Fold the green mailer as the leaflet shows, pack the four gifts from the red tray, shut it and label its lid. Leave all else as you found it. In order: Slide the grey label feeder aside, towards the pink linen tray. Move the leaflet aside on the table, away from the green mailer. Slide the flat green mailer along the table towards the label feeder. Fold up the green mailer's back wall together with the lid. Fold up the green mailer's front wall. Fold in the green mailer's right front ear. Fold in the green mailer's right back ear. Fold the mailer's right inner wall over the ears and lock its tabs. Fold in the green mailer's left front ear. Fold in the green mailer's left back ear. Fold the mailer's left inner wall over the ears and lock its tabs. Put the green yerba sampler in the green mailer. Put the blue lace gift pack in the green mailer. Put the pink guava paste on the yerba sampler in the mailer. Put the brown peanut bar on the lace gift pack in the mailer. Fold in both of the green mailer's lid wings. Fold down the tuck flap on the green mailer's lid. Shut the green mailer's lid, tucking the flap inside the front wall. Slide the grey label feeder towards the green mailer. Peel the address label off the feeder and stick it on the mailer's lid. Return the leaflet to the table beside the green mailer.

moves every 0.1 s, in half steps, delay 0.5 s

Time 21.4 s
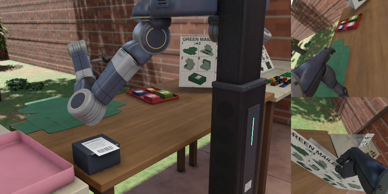C517 R606538672500600491508509599000t515537624i526549625m505550625r488549621l474550609e640530597 L445584547500600500487500401096t515536606i521370607m504370608r488369604l469375583e456570456

Rt504523490l498501500
hold
hold
R502506506
R503514513
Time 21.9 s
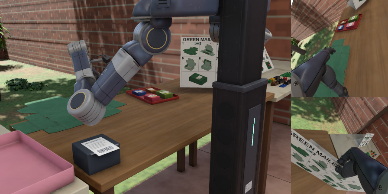C517 R606538672500600491508509599000t513537624i519550626m504550625r488548621l475549609e640530597 L445584547500600500487500401096t515536606i521370607m504370608r488369604l469375583e456569456

R502522509
R501526502
R502528496500500500500
R500528497
R498526501497500500500
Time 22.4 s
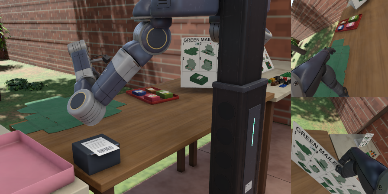C517 R607539672499600491508509599000t514538624i518551626m504550625r488547621l473551609e640531597 L445584547500600500487500401096t515536606i521370607m504370608r488369604l469375583e456569456

R500524506494500500500
R500518516493500501500
R502516524490500501500
R502518527487500500500
R500520528486500502500
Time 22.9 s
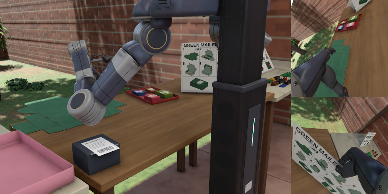C517 R607548674499600491508510599000t514538624i518551626m504550625r488547621l472551609e639537596 L445584547500600500487500401096t515536606i521370607m504370608r488369604l469375583e456569456

R498520528486500502500
R498522528486500502500
R498522525487500500500
R498518523487500500500
R500512513t504521491r501496498
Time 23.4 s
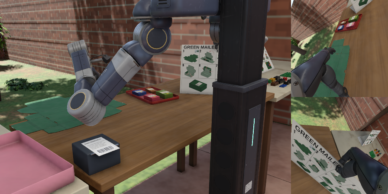C517 R608551680499598482508518598000t513538623i518551626m504550625r488548621l472551609e634533602 L445584547500600500487500401096t515536606i521370607m504370608r488369604l469375583e456569456

R500504503497500500500
hold
hold
hold
R500500497
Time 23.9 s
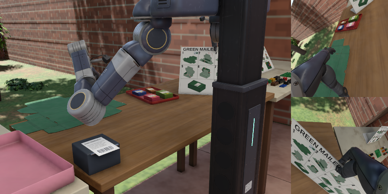C517 R608556688498595470507530595000t514538623i518551626m504550625r488548621l472551609e626528609 L445584547500600500487500401096t515536606i521370607m504370608r488369604l469375583e456570456

R500496497
hold
hold
hold
R500498497t503518493
Rt501508498i501494498m500499499r500498499
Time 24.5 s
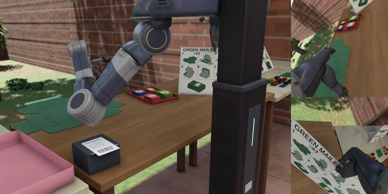C517 R608556688498595469507531595000t514538623i518551626m504550625r488548621l472551609e626528609 L445584547500600500487500401096t515536606i521370607m504370608r488369604l469375583e456569456

Rt500499500i500501500m500501500r500501500
Rt500498500i499502500m500502500r500502500l500502500
Rt500497500i499504501m500503500r500503500l500504500
Rt500496500i499504500m500504500r500504500l500505500
Rt501490500i500512500m500514501r500511500l499511500
Rt501483501i500520500m500517501r499523500l499520501
Rt501476500i502529498m500524500r500523500l499523501
Rt501473500i502528497m500523499r501526500l498527500
Rt500478500i502521499m500518500r501523500l499523498
